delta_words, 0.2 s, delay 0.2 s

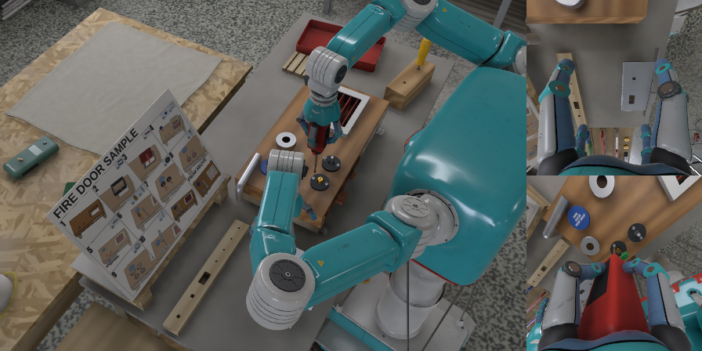R 126 936 812, 0 100 -2, 88 -1 -47, 35, tips 0 -24 121, 24 0 122, 0 24 122, -24 0 122. L 39 1025 621, 0 100 0, 96 0 26, 126, tips 0 73 123, 73 0 123, 0 -73 123, -73 0 123. Base. Camera 1229, -1 80 60, 100 1 0

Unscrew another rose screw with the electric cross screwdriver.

R left 1 down 9 tipaway 0 close 15t500530480i458501466m500458466r542500467 L right 0t500500500i500500499m500500500r500500500 B500500500
